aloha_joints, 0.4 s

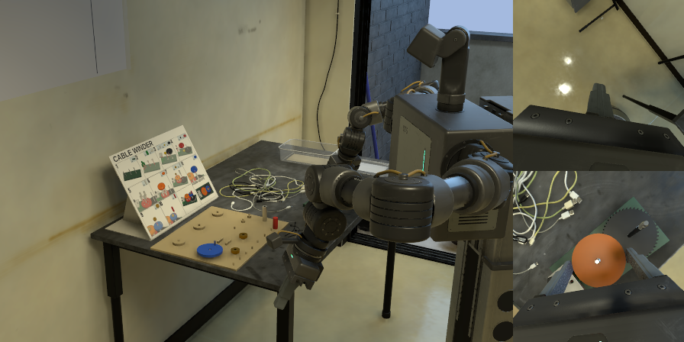R joints 94 125 -115 118 -58 -34 -32, 140 -704 81, 14 -40 -90, -95 -32 0, 97. L joints 104 47 -105 129 -76 -20 -9, 507 291 202, 42 0 -91, 0 -100 0, 0. Torso joints 711. Base. Camera 699 1454 925, -11 -93 -34, -99 12 0
[1.813, 0.815, -1.836, 2.249, -1.335, -0.354, -0.160, 0.00, 1.640, 2.189, -2.001, 2.064, -1.020, -0.593, -0.566, 0.88, 0.711, 0.000, 0.000, 0.000]

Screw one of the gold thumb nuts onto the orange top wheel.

[1.814, 0.815, -1.836, 2.248, -1.335, -0.353, -0.161, 0.00, 1.621, 2.189, -1.961, 2.075, -1.048, -0.577, -0.545, 0.95, 0.711, 0.000, 0.000, 0.000]
